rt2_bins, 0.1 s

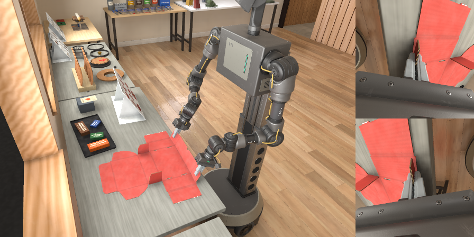R 409 -161 43, 47 -4 -88, -88 -2 -47, 2. L 442 191 44, 46 -5 -88, 87 -17 46, 2. Base. Camera 1019 1047 1125, -38 -73 -57, -90 45 3

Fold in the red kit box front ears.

0 131 128 129 121 131 141 254 131 128 129 136 129 114 255 128 128 128
